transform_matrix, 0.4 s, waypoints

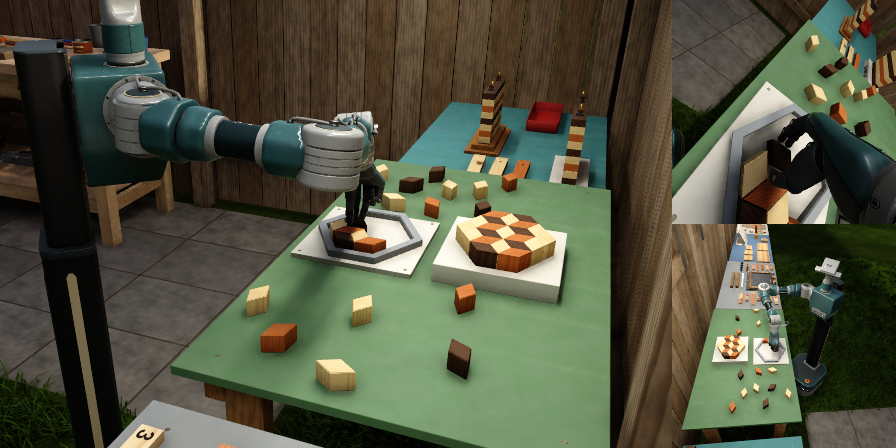R 496 -64 54, -16 -18 -97, 64 73 -24, 44, tips 15 18 125, 24 76 126, 6 76 126, -10 40 61, -21 40 55. Base. Camera -20 -1319 650, 32 85 -41, 94 -35 1
matrix: -0.754 0.637 -0.157 0.496 0.656 0.733 -0.177 -0.064 0.003 -0.237 -0.972 0.054; gripper: 0.044; thumb: 0.015 0.018 0.125; index: 0.024 0.076 0.126; middle: 0.006 0.076 0.126; ring: -0.010 0.040 0.061; little: -0.021 0.040 0.055
base: 0.000 0.000 0.000

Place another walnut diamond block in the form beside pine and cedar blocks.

matrix: -0.754 0.636 -0.160 0.480 0.656 0.732 -0.182 -0.081 0.001 -0.243 -0.970 0.055; thumb: 0.015 0.017 0.125; ring: -0.010 0.040 0.064; little: -0.021 0.040 0.057
